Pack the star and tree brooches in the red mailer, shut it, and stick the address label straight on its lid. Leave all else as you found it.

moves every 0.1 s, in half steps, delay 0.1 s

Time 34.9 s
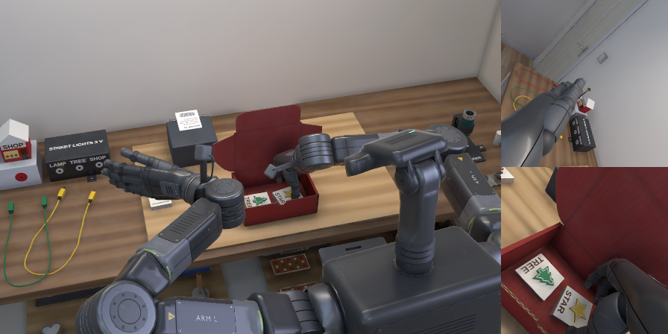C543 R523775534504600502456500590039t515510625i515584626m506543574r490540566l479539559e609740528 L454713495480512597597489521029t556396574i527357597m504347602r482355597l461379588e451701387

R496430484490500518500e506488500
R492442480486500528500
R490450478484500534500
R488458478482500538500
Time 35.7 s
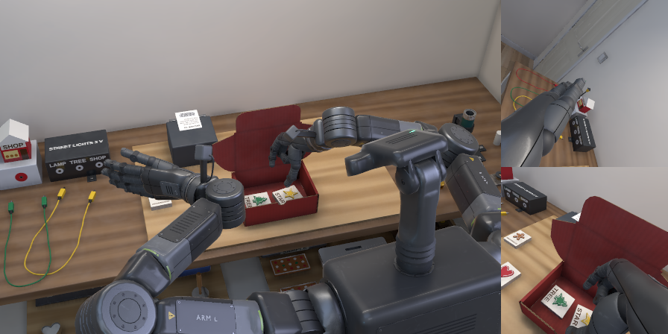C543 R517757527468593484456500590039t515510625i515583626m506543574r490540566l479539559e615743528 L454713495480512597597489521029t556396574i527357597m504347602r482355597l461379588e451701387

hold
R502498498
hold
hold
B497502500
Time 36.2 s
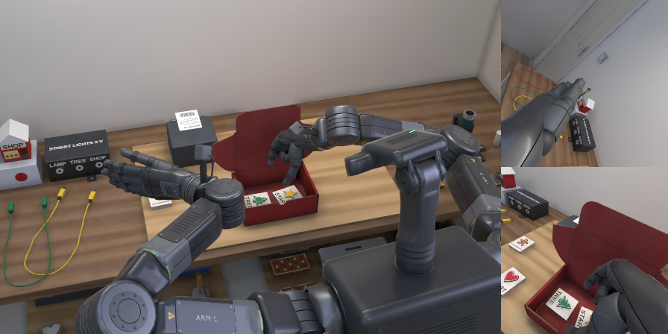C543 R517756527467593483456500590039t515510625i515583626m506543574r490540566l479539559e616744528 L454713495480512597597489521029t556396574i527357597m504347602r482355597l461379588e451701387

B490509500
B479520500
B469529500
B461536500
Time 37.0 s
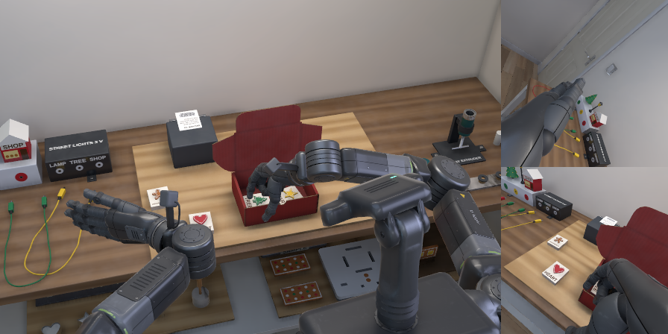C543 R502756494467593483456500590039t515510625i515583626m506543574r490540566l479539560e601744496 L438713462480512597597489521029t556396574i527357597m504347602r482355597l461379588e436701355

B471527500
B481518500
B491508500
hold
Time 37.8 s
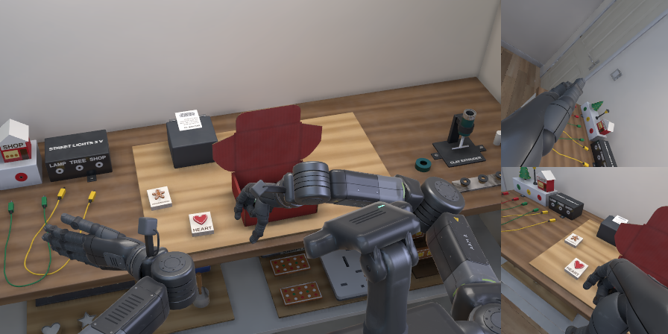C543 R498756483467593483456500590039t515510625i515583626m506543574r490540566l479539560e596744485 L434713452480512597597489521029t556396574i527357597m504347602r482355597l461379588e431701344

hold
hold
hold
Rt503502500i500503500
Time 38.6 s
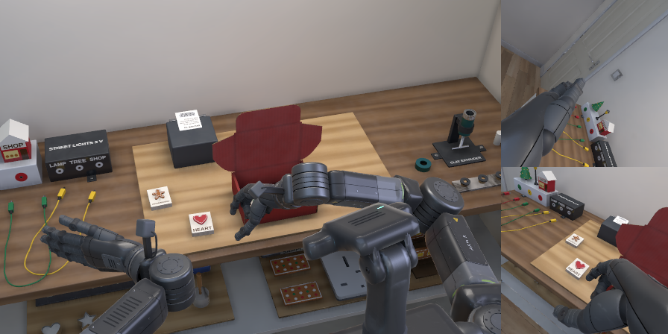C543 R497756483467593483456500590034t564544615i520619617m504567618r489546598l479540576e596744485 L434713451480512597597489521029t556396574i527357597m504347602r482355597l461379588e431701344

Rt492560459i507523481m500585485r490592506l478579514
Rt483535475i504510490r499559483l487565488
Rt488513491i502505495m501511490r503520487l496526486
Rt493503500r503509492l502508493
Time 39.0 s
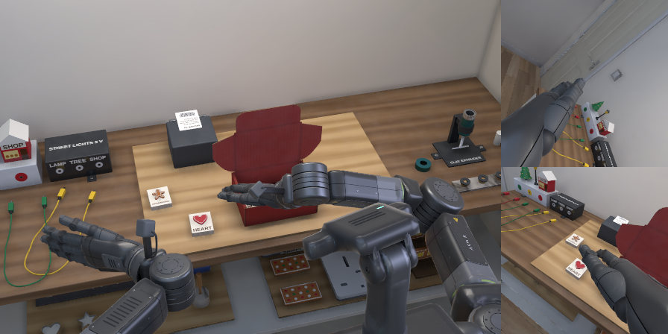C543 R497756483467593483456500590030t559602574i527643598m504652603r481637605l459619589e596744485 L434713451480512597597489521029t556396574i527357597m504347602r482355597l461379588e431701344

R504492502502500500500r502507494l501504496 L498502498500502498500
R506484514504498500500r500506495 L488514498498508496500
R512470528508496500500t499501500r500503497l500502497 L478528496494514494500
R516460540512492500500t500501499 L472540498492518492500e466606470
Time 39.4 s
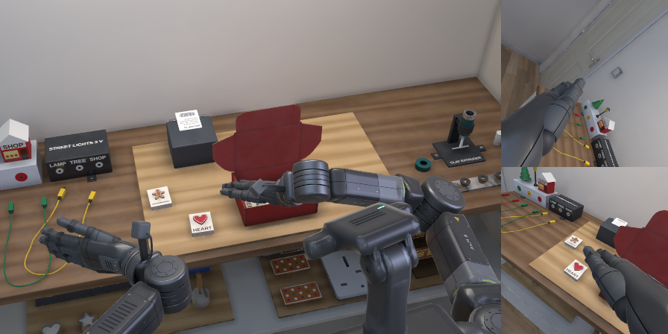C543 R498754486467593485455498589030t556603575i527644597m505653602r482645598l460623586e597742485 L432716451485514598598487517029t556396574i527357597m504347602r482355597l461379588e428709341

R522452550514492500500r500502498 L472544502490522490500e480592464
R528446560516490500500r500502497 L474546508490526488500e500558456
R536436574520488500500 L476550514488532486500e516518452
R540430584522486498500l500500501 L478552522486534484500
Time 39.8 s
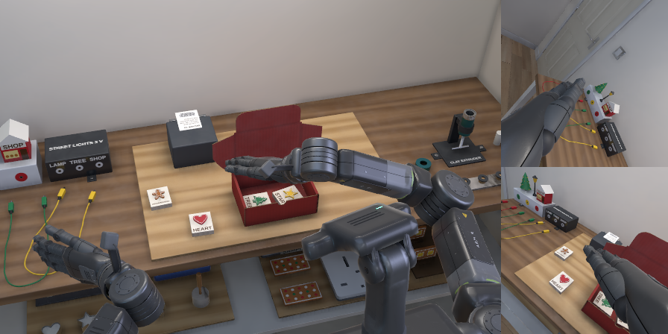C543 R503744498468594493448489585029t556604575i527644597m505653602r483643600l460623585e602738485 L427726453504521598598480500029t556396574i527357597m504347602r482355597l461379588e426722333

R542430590524486498500t501500500 L482548530484534482500
R542438594522488498500 L494542540484534482500
R542446598520488498500 L506534550486536482500
R540458592518488498500t497501500 L516522556488532484500
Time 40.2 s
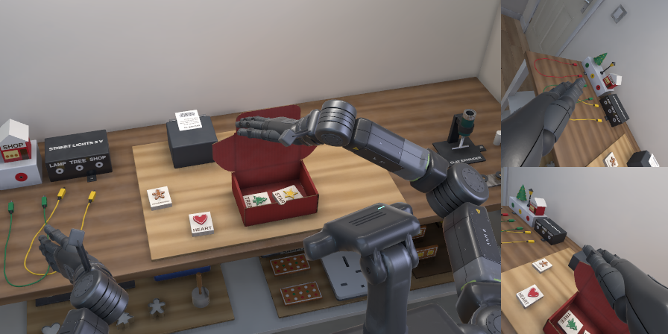C543 R510732516470595504441478578030t557603574i527644597m505653602r483642601l460623585e607732485 L426735460530528591592468480029t556396574i527357597m504347602r482355597l461379588e426723335

R532482572514490498500 L522512552490526488500
R526498554510494498500 L522506544492518492500e458646596
R524506546508494498500 L522504540492516492500
R524516544t502500500 L532502552492520490500
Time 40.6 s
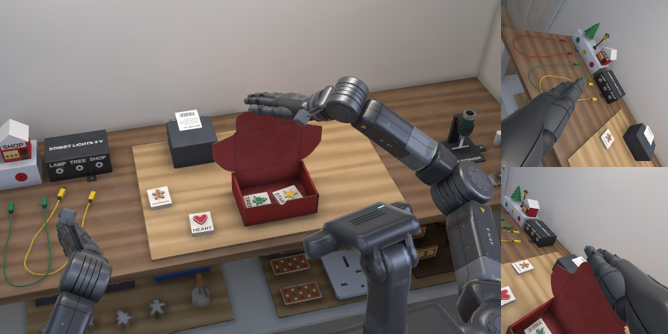C543 R515730529471595509436474572029t554604574i527644597m505653602r483642601l460623585e609732484 L430737469545531584586459469029t556396574i527357597m504347602r482355597l461379588e418746351

R524536546506496500500 L552498576492524488500
R520548536504496500500 L570492596492526490500
R512546518t501500500 L578486602492524490500e517522652
R506536496504500500500 L580480598492520492500
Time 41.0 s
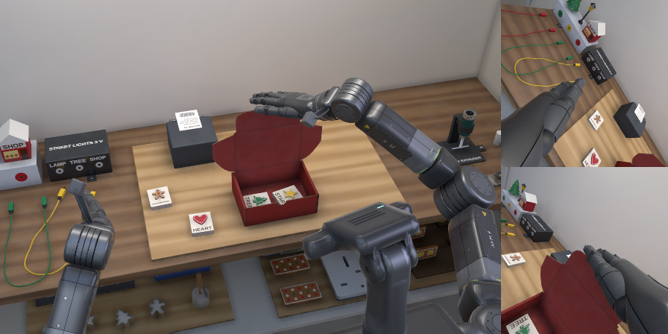C543 R519738537471595511434472570029t556604574i527644597m505653602r483642601l460623585e611737485 L441736486560532573576451458029t556396574i527357597m504347602r482355597l461379588e419760381

R504526482506500500500 L578476592494516492500
R506518474508500502500t497501500 L578472590494514494500
R508518472508500502500t496501500r500502497 L578474590496512494500
R508522474506500502500t497501500 L580474590496510496500
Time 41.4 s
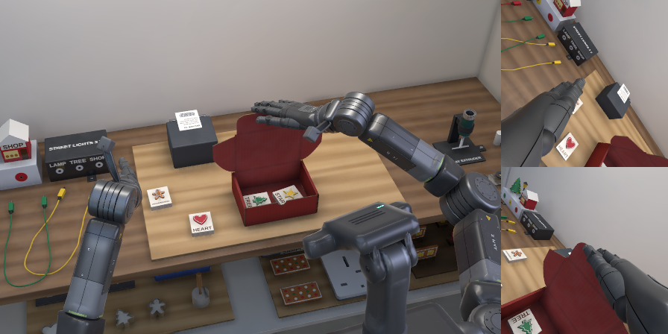C543 R519742533470594516435467568029t555604574i527644596m505653602r483643600l460623585e616741484 L456732504569532565569445453029t556396574i527357597m504347602r482355597l461379588e426757405

R508524476506500500500t502499500r499502497 L580472590496510496500
R506526476508500502500t502499500r499503496 L580470590496508496500
R506526476508500502500r499503495l500497503 L580468590498508496500
R506530480510500502500r499503495l500500499 L576470584498506496500
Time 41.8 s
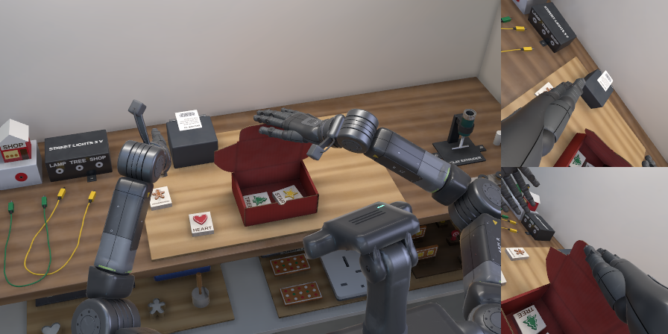C543 R520746529468592522435462566030t555604574i527644596m505653602r483643600l460622586e621745483 L472727522574531559564442450029t556396574i527357597m504347602r482355597l461379588e438750423

R506530486512500502500r499503495l500498501 L568472574498504496500
R504536490512500502500i499498501r499503494l500501498 L550480554500502498500
R502542494512502502500r499503494l500501499 L528488532500502498500
R500544498512502502500i499498502r500503494 L510494514
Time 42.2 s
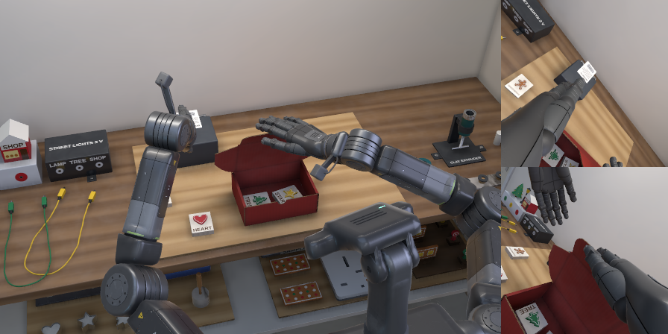C543 R521751527466589531436454562029t555604574i527643596m505653602r482645598l460622586e625750482 L482723533577531556562441448029t556396574i527357597m504347602r482355597l461379588e448743433

R498538500514500502500r500504493
R498536502514500502500i499500500r500505491
R500534502514500502500i499499501r500504493
R498532504512500504500i500498503r500502497
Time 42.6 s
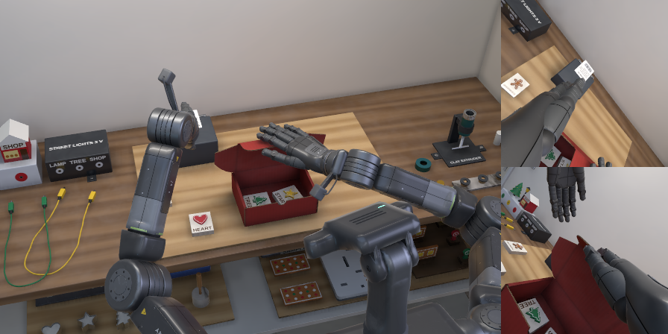C543 R521758528464584540437447557030t555604574i526643596m505653602r482647595l460623585e627756481 L483723534577530556562440448029t556396574i527357597m504347602r482355597l461379588e448743433

R498530508514500504500r500500499
R498528508512500502500 L500498498
R498528508510502500500i500497503r500501498
R498524506506502500500i501496504r499500500
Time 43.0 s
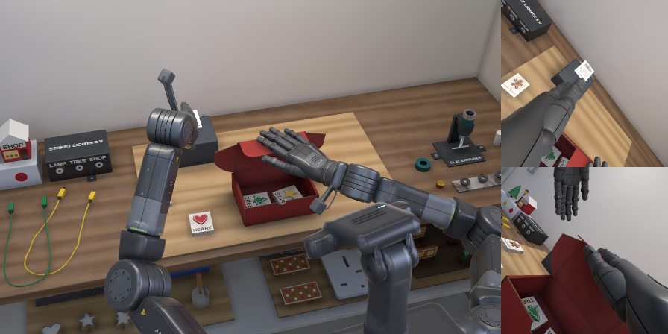C543 R521761529461579548439439551031t556604574i526646594m505653602r483646596l460623585e629761479 L482723534577530557562440448029t556396574i527357597m504347602r482355597l461379588e448743433

Ri501495505r500499500
R500506500494500496500i501496505
R502490494488500494500
R504472488484500494500i501496505
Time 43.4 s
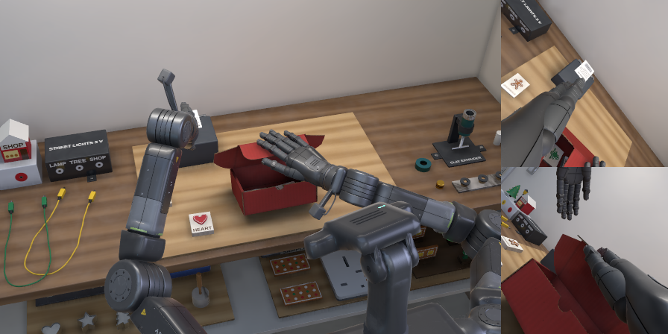C543 R520762529462580547439440552030t556604574i526644596m505653602r483644599l460623585e628761479 L482723534577530556562440449029t556396574i527357597m504347602r482355597l461379588e448743433

R504460484480502494500r499501498
R504444486474502494500r499502496 L500498498
R502428492470502494500t500501500r499504495 L500502502
R504418500468504498500r500504495 L500516516504500500500
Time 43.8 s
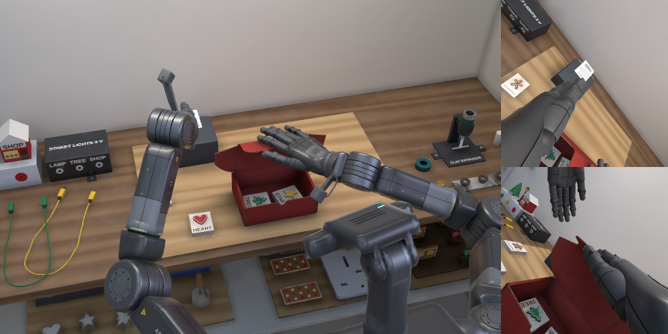C543 R521753527465587534437451561028t556603574i527641600m505653602r482643600l460623585e626751482 L482723534577530556562440448029t556396574i527357597m504347602r482355597l461379588e448743433

R508424512468508506500i500501499 L502536538506500502500
R512438522470514514500i499502497 L506554550506500502500
R514456530472520520500i499503497 L516560552506500502500
R516468534472522524500 L524552538e530532516
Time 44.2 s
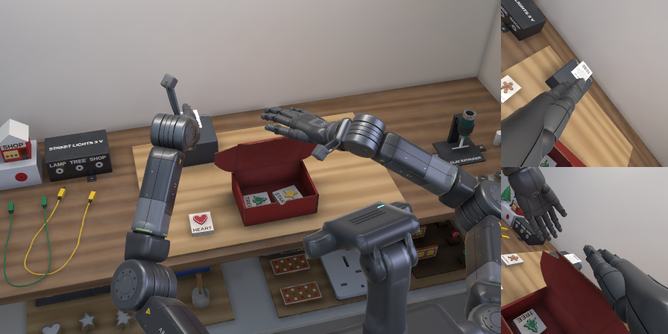C543 R523741530461590519446461575029t556604574i527642598m505653602r483644599l460623585e623744483 L483732543577529557562443446029t556396574i527357597m504347602r482355597l461379588e452747436

R518476534472524524500i500501499 L526538520e524528512
R518480532474522524500 L518518506502498500500e512516506
R518486530474522524500 L510506500
R518490530474522524500
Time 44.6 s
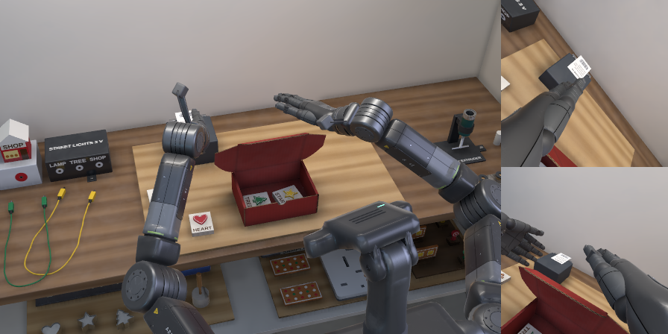C543 R526737536449585509464469588029t556604574i527643597m505653602r483644599l460623585e622744483 L487738546576528558562444446029t556396574i527357597m504347602r482355597l461379588e455751437

R518496532474524524500
R518498532474524524500
R518500530474524524500
R518500528474522524500
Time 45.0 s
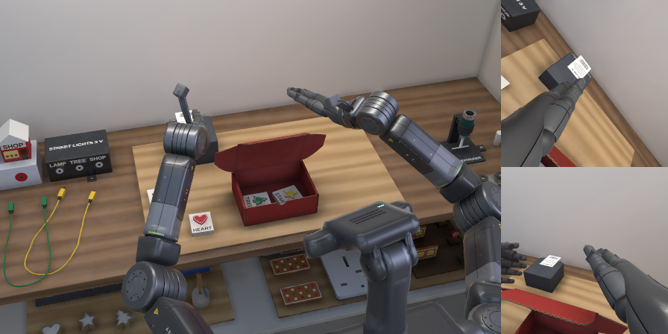C543 R529737543437577503483482597029t556604574i527643597m505653602r483644599l460623585e622746483 L487738546576528558563444446029t556396574i527357597m504347602r482355597l461379588e455751437

R516502528474522524500
R516504528474522524500
R514502526474524522500
R514502524474524522500
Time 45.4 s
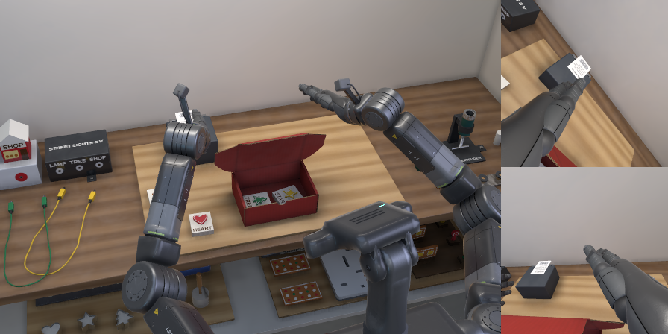C543 R532737548425566500499498600029t556604574i527643597m505653602r483644599l460623585e622748483 L487738546576528558563444446029t556396574i527357597m504347602r482355597l461379588e455751437

R512502522474524524500e490516500
R512504520474522524500
R512504518474522524500
R512502518474522524500
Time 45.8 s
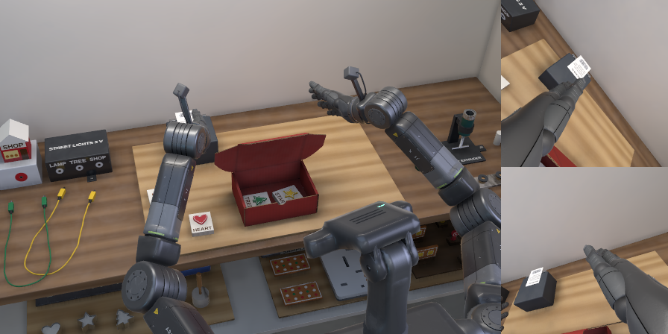C543 R533738553416554502513517598029t556604574i527643597m505653602r483644599l460623585e621750483 L487738546576528558563444446029t556396574i527357597m504347602r482355597l461379588e455750437

R510502516474524524500
R508502514474524524500
R506500510474522522500
R504500508474522522500
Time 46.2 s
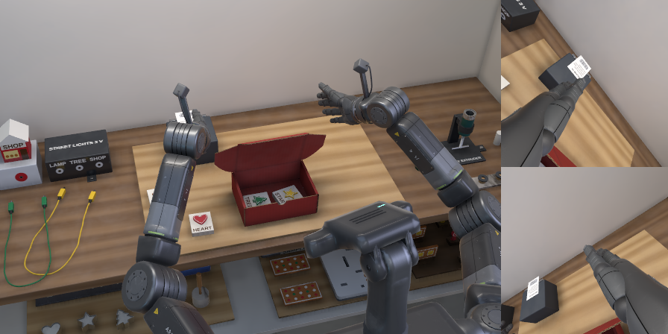C543 R535738556409541507524537590029t556604574i527643597m505653602r483644599l460623585e621752483 L487738546576528558563444446029t556396574i527357597m504347602r482355597l461379588e455751437

R504500506474522522500
R504500506478520520500
R502500504482514516500
R502498502490510510500
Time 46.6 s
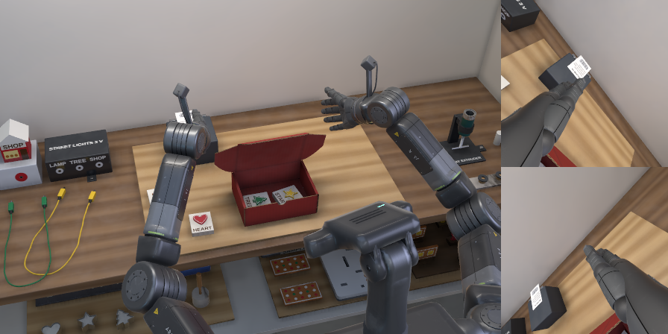C543 R536738558406530514529554579029t556604574i527643597m505653602r483644599l460623585e620753483 L487738546576528558563444446029t556396574i527357597m504347602r482355597l461379588e455751437

hold
hold
R500496496500500500500
hold
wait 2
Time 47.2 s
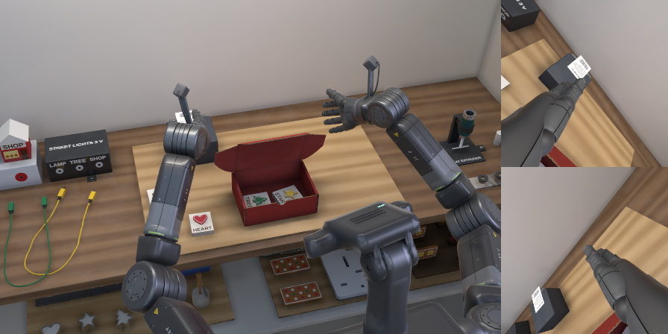C543 R536738559405528515529556577029t556604574i527643597m505653602r483644599l460623585e620753483 L487738546576528558563444446029t556396574i527357597m504347602r482355597l461379588e455751437

R498496496 L498496496
L498496494
hold
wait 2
R496498494502498500500 L504498494502502500500
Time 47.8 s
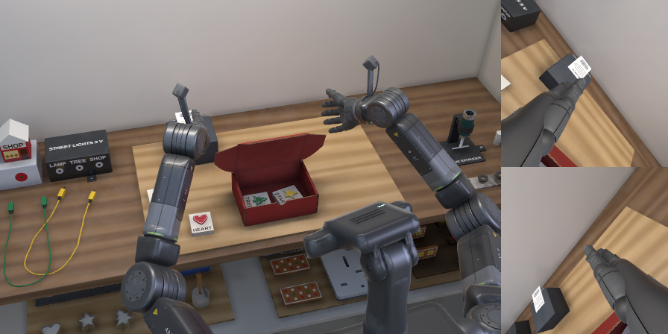C543 R535738558405528515529556577029t556604574i527643597m505653602r483644599l460623585e620753483 L487737546576528558563444446029t556396574i527357597m504347602r482355597l461379588e454751437

R494498488506498502500 L508498490506502502500
R490498480510498502500 L514498486510502504500
R490498474514498504500 L518498484514502504500
R488498472516496504500 L522498480516504504500
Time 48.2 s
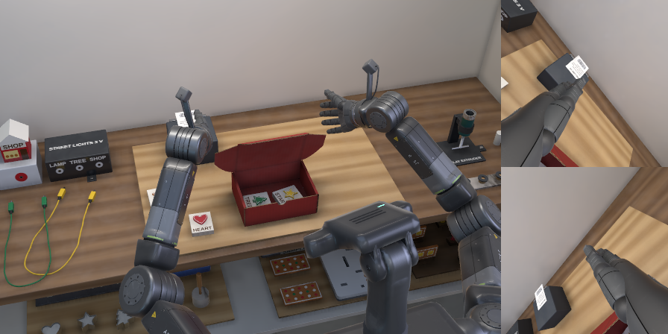C543 R534738556405526515528552581029t556604574i527643597m505653602r483644599l460623585e621756482 L489737544576527559563448442029t556396574i527357597m504347602r482355597l461379588e453754435

R486500470516496504500 L522500478516504504500
R486500470512498502500 L524500478512504502500
R488502468508498502500 L522502478508502502500
R490502468 L520502476
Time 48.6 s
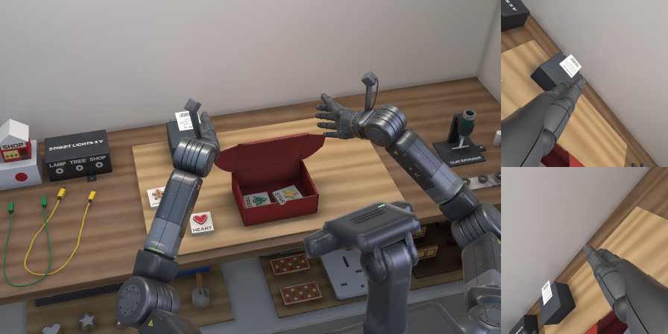C543 R531738550404523516525545586029t556604574i527643597m505653602r483644599l460623585e624759481 L494738541577523559563455436029t556396574i527357597m504347602r482355597l461379588e451758433

R492502468 L520504474502500500500
R494502468502500500500 L520502474
R494504468 L520502474
R490504468 L522502476l499498497
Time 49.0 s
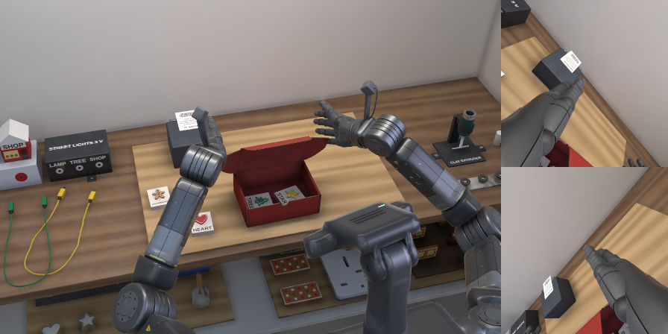C543 R531739545404523516525544586029t556604574i527643597m505653602r483644599l460624583e626761480 L497739536577523560563456436029t556396574i527357597m504347602r482355597l461378587e449761431

R486502468 L526504478502500498500l499498497
R480502468498502502500 L530502482502498498500
R476502470498504502500l500498503 L532502484500496498500l499498497
R474502474498506502500l500498503 L534502488500494498500l499498496
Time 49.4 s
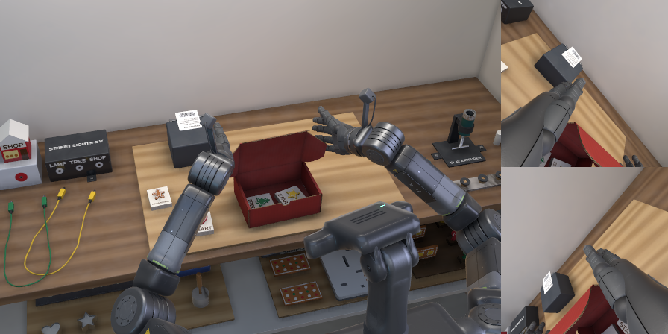C543 R528740539404523518526545586029t556604574i527643597m505653602r483644599l460624584e626762479 L502740532576523561564456437029t556396574i527357597m504347602r482355597l460378587e449762430

R474502478500506502500l500498503 L534502492500494496500l499498496
R472498484500510506500 L530500498502490494500l499498496
R472496488498514510500l500498502 L528496504504486490500l499498495
R472492494496522516500l501497503 L526494508506480484500l499497494
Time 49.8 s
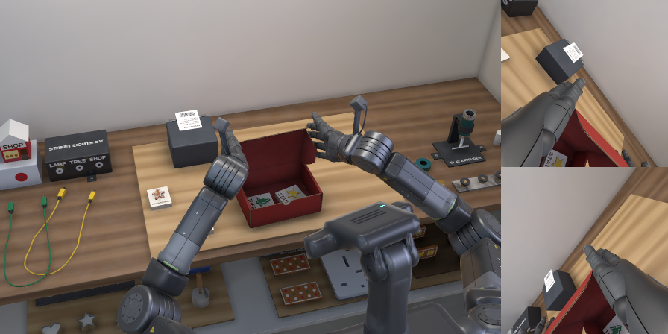C543 R523740536405520524530546583029t556604574i527643597m505653602r483644599l460622586e621764480 L508740532572520566567454441029t556396574i527357597m504347602r482355597l460377586e453764433

R476490498496526522500 L522490510506476478500l499497494
R480490500498522520500r500499500l500499500 L518490510506478480500l500497494
R484492500498516516500r500496504 L512492506506482484500r500501501l499497493
R488494498498508510500r499499501l499501498 L508494502r500501502l499497494
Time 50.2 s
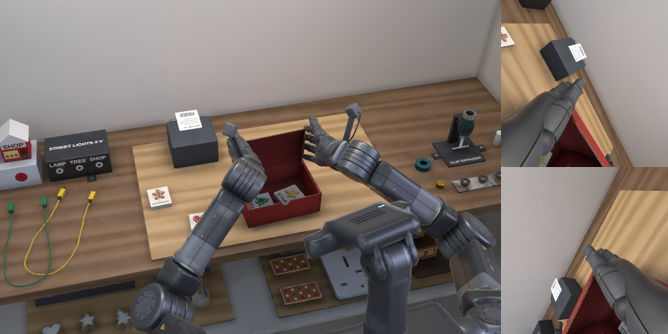C543 R520739538408510538537551577029t556604574i527643597m505653602r484646597l461621587e615766480 L510738535563510577569449449029t556396574i527357597m504347602r483352593l460374581e458766435

Rr498495504l499500500 Lr499501502l499498494
Rr497499500 Ll499498494
R494498496500498502500r497495504l500501500 Lr499504506l499498494
Rr496499499l501500500 Ll499499495
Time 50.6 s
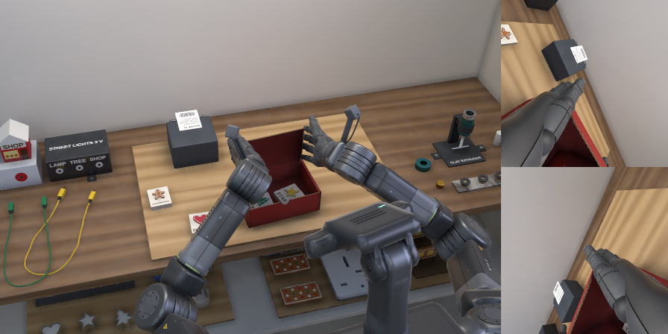C543 R520738538409508540538552576029t556604574i527643597m505653602r484645597l460622586e614767481 L510738535562509578570448450029t556396574i527357597m504347602r483350590l459372578e459767435

Rr496495504l500501499 Lr498506508l499499496
Rr496499499 Lr498508510l499499496
Rr496496502 Ll500503505
R494498494498496502500r496500497 Lr498508510l501506511
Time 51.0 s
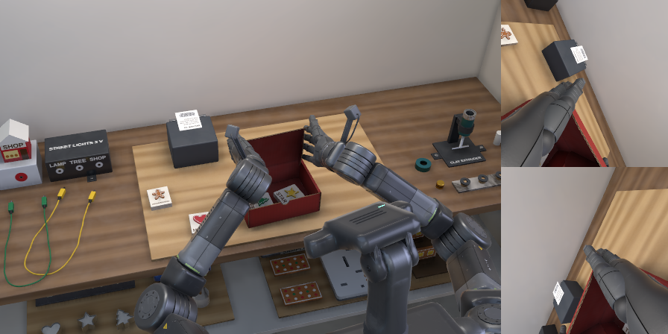C543 R520738538409509540538552576029t556604574i527643597m505653602r483647595l460623585e614767481 L510738535562509578570448451029t556396574i527357597m504347602r483352593l458371574e459767435

R494502492498494500500r496498499 L506500496r498508509l502508513
R496506488498490494500 L506506494498504496500l502505508
R498516482498484490500 L506512490r497507507l501503504
R500522478500480488500t499500500m499500501r499497504 L508516486498506498500r497507506l501502502
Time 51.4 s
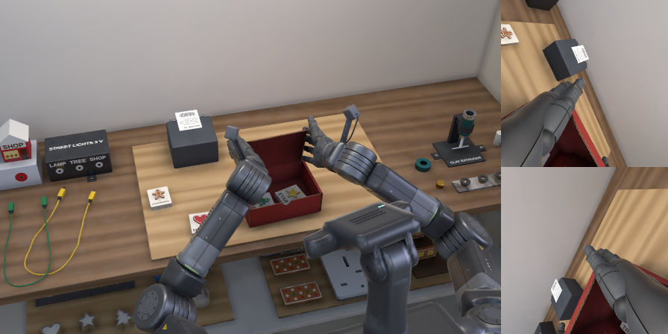C543 R519740536407513535537551578030t556604574i527643597m506654601r480648591l460623584e616766481 L510739534562509578569447451029t556396574i527357597m504347602r484355598l460377585e458767435

R502528476504480490500r500497505 L510522480502508500500r496507506
R500528474508484492500m498498502r500497505 L512526476504510502500l501502502
R500532472510488496500r500496505 L512530474508512504500r494507506
R498528474510490498500m497497503r500496505 L512528476508510504500r493507506
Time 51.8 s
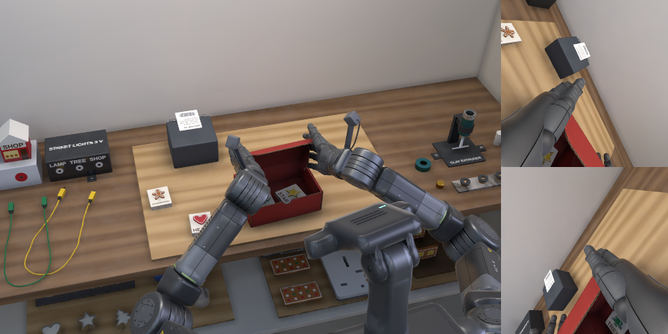C543 R521745531406518528533544583030t555604574i527644597m505655600r481647593l460623585e621768479 L511743530565510575569451446029t556396574i527357597m504347602r486358599l460378586e456771432

R498520478508490500500r500496505 L510522480508510502500
R496514484m497498503r500496506 L510516486r492505505
R492508490502494502500m498497503r501496506 Lr491505505
L508508496498504496500l500500501
